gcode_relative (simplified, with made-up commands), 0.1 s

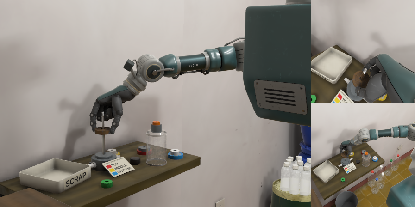R 592 91 119, -15 38 -92, 92 39 1, 24, tips 13 21 124, 15 76 125, 7 44 63, -10 41 57, -21 40 52. Base. Camera -334 798 412, 70 -69 -19, -70 -71 0

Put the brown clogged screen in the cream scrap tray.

G91 G1 X0.1 Y0.0 Z12.0 A0.0 B0.0 C0.0 S8.7
M100 (ring) -0.3 1.2 -0.5
M100 (little) -0.3 0.9 -0.8
